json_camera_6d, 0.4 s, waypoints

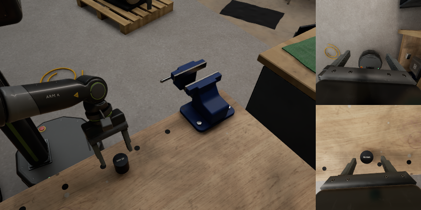R -121 140 702, 23 86 45, -84 41 -35, 75. L -64 -497 1163, 0 66 75, 40 69 -60, 110. Camera 690, 0 -66 -75
{"right": {"position": [-0.121, 0.140, 0.702], "rotation": [0.486, 0.296, -0.822, -0.843, 0.405, -0.353], "gripper": 0.075}, "left": {"position": [-0.064, -0.497, 1.163], "rotation": [0.916, -0.300, 0.265, 0.400, 0.691, -0.602], "gripper": 0.110}}

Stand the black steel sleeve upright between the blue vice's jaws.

{"right": {"position": [-0.108, 0.174, 0.721], "rotation": [0.486, 0.294, -0.823, -0.843, 0.406, -0.353], "gripper": 0.075}, "left": {"position": [-0.064, -0.497, 1.163], "rotation": [0.916, -0.301, 0.264, 0.400, 0.690, -0.603], "gripper": 0.110}}
